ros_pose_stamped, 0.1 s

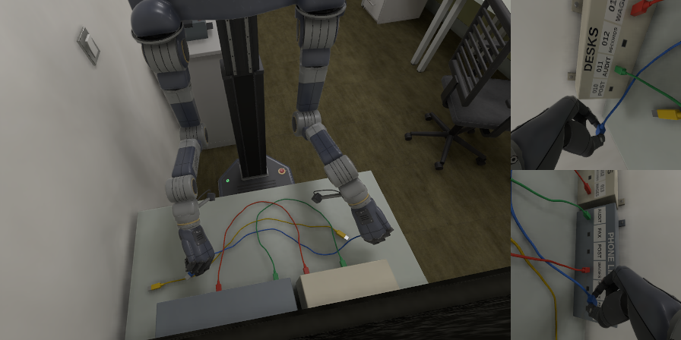R 581 -244 101, 43 -49 -76, 76 65 2, 3, tips 15 34 124, 16 60 125, 7 45 64, -10 42 57, -22 42 52. L 579 295 103, 12 64 -76, -99 15 -3, 2, tips 16 -34 124, 17 -59 125, 7 -45 63, -10 -42 56, -22 -42 51. Base. Camera 739 -53 812, -53 4 -84, 17 98 -6
right_pose: {position: {x: 0.5806, y: -0.2439, z: 0.1009}, orientation: {x: 0.395, y: 0.851, z: -0.137, w: 0.319}}
right_gripper: {position: 0.0032}
right_thumb: {thumb_x: 0.0149, thumb_y: 0.0342, thumb_z: 0.1237}
right_index: {index_x: 0.0156, index_y: 0.0600, index_z: 0.1249}
right_middle: {middle_x: 0.0066, middle_y: 0.0447, middle_z: 0.0638}
right_ring: {ring_x: -0.0100, ring_y: 0.0416, ring_z: 0.0569}
right_little: {little_x: -0.0217, little_y: 0.0416, little_z: 0.0516}
left_pose: {position: {x: 0.5787, y: 0.2953, z: 0.1029}, orientation: {x: -0.616, y: 0.708, z: 0.216, w: 0.271}}
left_gripper: {position: 0.0023}
left_thumb: {thumb_x: 0.0155, thumb_y: -0.0344, thumb_z: 0.1241}
left_index: {index_x: 0.0170, index_y: -0.0588, index_z: 0.1252}
left_middle: {middle_x: 0.0066, middle_y: -0.0447, middle_z: 0.0632}
left_ring: {ring_x: -0.0098, ring_y: -0.0423, ring_z: 0.0561}
left_little: {little_x: -0.0219, little_y: -0.0416, little_z: 0.0513}
base: {forward: 0.0000, left: 0.0000, turn_left: 0.000}

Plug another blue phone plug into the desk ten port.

right_pose: {position: {x: 0.5793, y: -0.2312, z: 0.1050}, orientation: {x: 0.352, y: 0.870, z: -0.119, w: 0.324}}
right_gripper: {position: 0.0000}
right_thumb: {thumb_x: 0.0150, thumb_y: 0.0409, thumb_z: 0.1217}
right_index: {index_x: 0.0162, index_y: 0.0541, index_z: 0.1231}
right_ring: {ring_x: -0.0104, ring_y: 0.0411, ring_z: 0.0576}
right_little: {little_x: -0.0214, little_y: 0.0417, little_z: 0.0515}
left_pose: {position: {x: 0.5794, y: 0.2902, z: 0.1076}, orientation: {x: -0.559, y: 0.754, z: 0.194, w: 0.286}}
left_gripper: {position: 0.0003}
left_thumb: {thumb_x: 0.0181, thumb_y: -0.0514, thumb_z: 0.1181}
left_index: {index_x: 0.0190, index_y: -0.0427, index_z: 0.1187}
left_middle: {middle_x: 0.0066, middle_y: -0.0447, middle_z: 0.0631}
left_ring: {ring_x: -0.0099, ring_y: -0.0422, ring_z: 0.0562}
left_little: {little_x: -0.0214, little_y: -0.0411, little_z: 0.0516}
base: {forward: 0.0001, left: 0.0000, turn_left: 0.000}
